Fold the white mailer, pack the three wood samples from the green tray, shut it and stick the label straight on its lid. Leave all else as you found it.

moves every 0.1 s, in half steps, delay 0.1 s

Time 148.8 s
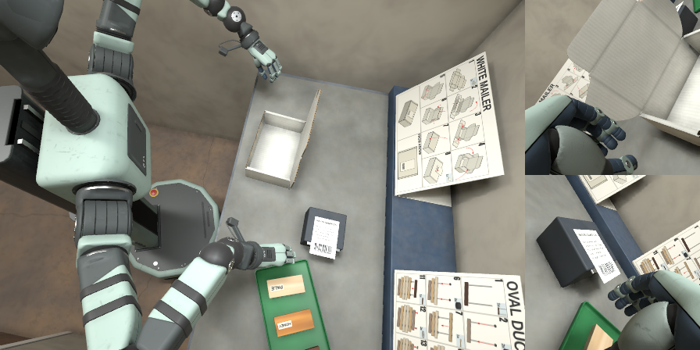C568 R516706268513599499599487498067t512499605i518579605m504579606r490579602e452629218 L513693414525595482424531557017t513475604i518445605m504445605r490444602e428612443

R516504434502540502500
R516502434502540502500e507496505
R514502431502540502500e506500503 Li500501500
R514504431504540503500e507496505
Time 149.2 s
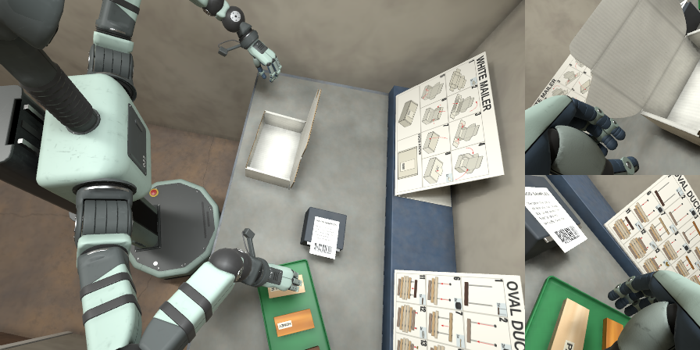C568 R520707254510599497595490469067t512499605i518579605m504579606r490579602e452629219 L513693414525595482423531556019t513476605i518445605m504445605r490444602e428612442

R516504432504538503500
R516504432502540502500
R516504434502540502500
R516502434502540502500
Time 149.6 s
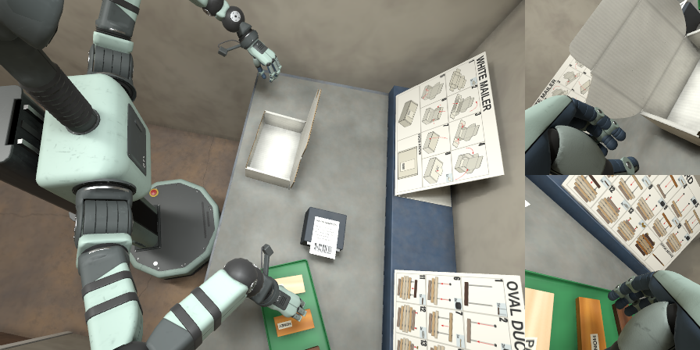C568 R523708240507600497582492444067t512499605i518579605m504579606r490579602e454627221 L513693414525595482424531557018t513476605i518445605m504445605r490444602e428612442

R514502431504540503500
R514502431504540503500
R514504431502538502500
R516504432502540502500
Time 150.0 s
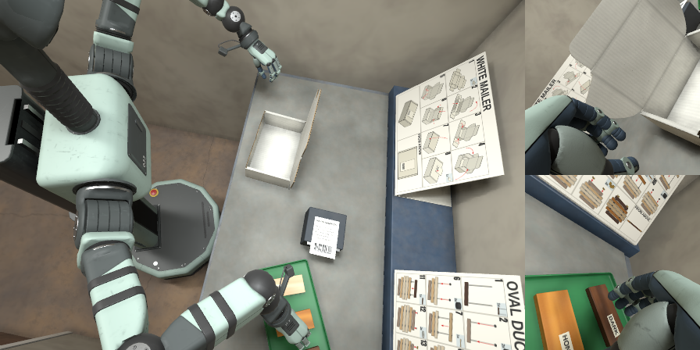C568 R527709225504600498563495423067t512499605i518579605m504579606r490579602e458626223 L513693414525595482424531557018t513476605i518445605m504445605r490444602e428612442

R516504434502540502500
R516502434504540503500
R516506434504540503500
R514514435502538502500
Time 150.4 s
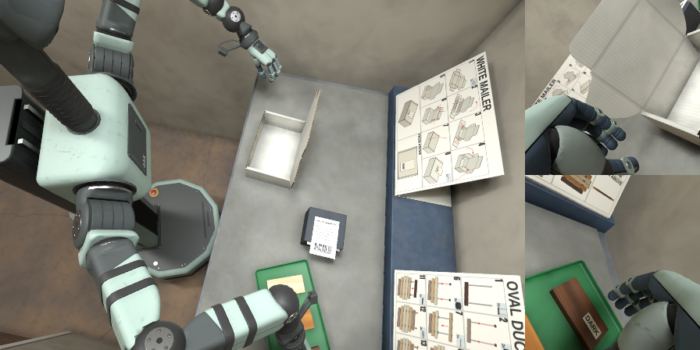C568 R531710211502600499538499408067t512499605i518579605m504579606r490579602e465627228 L513693414525595482424531557018t513476605i518445605m504445605r490444602e428612442

R512542449502530502500
R507564465502520502500
R503550482500510500500
R499518494
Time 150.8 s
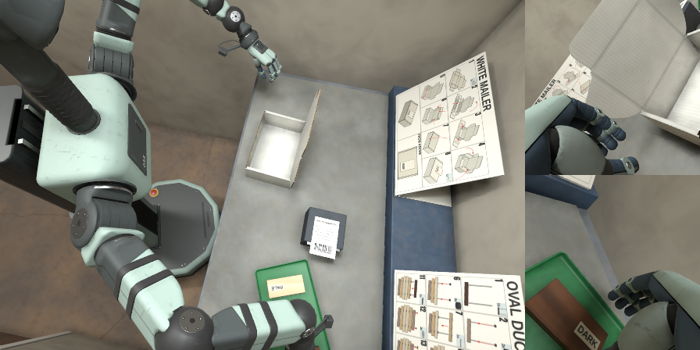C568 R533721203500600500523500403067t512499605i518579605m504579606r490579602e472634232 L513693414525595482423531557018t513476605i518445605m504445605r490444602e428612442

L496498501
hold
R498498502
hold
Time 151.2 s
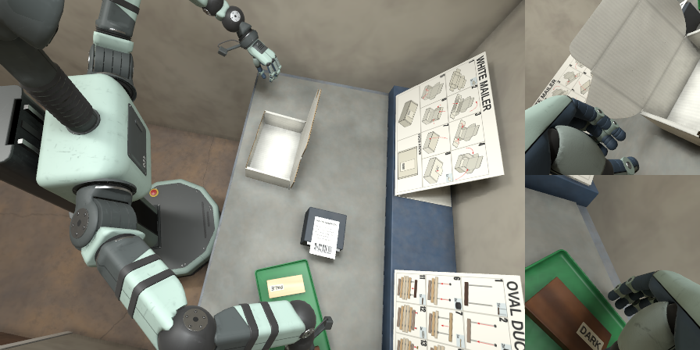C568 R532721203500600500523500403067t512499605i518579605m504579606r490579602e472634232 L513693414525595482424531557018t513476605i518445605m504445605r490444602e428612442

hold
L500500502
hold
hold
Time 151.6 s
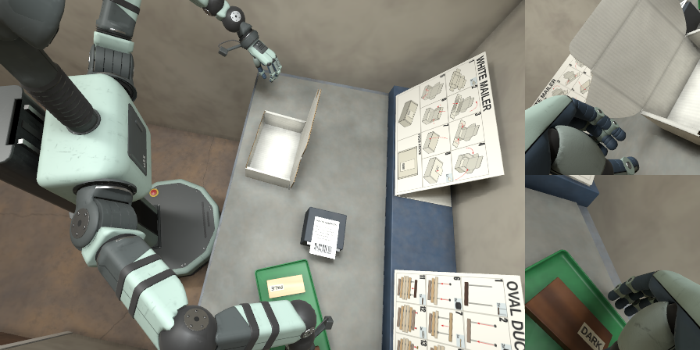C568 R533721203500600500523500403067t512499605i518579605m504579606r490579602e472634232 L513693414525595482424531557018t513476605i518445605m504445605r490444602e429612443

hold
R510520501500498500500
R522540503500494500500
R518548503
R508540501
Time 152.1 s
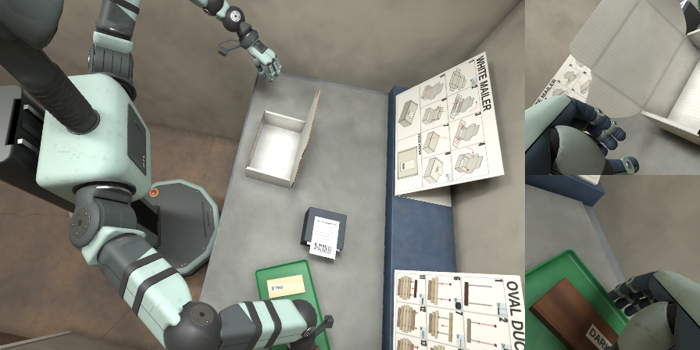C568 R535726203500600500525500403067t512499605i518579605m504579606r490579602e476638234 L513693414525595482424531557018t513476605i518445605m504445605r490444602e429612443

R498532500
R496524501
R498512502
R498504500
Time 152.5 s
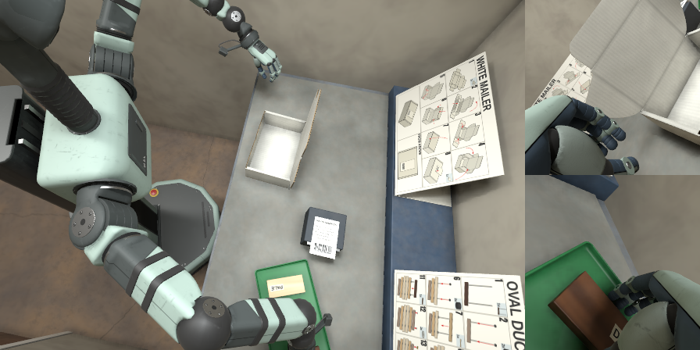C568 R536733203500600500525500403067t512499605i518579605m504579605r490579602e478641235 L513693414525595482424531557018t513476605i518445605m504445605r490444602e428612443

hold
hold
Ri500499500m500498500r500498500
Rt500504500i500495500m500495500r500494500
Rt500507500i500492500m500492500r500491500
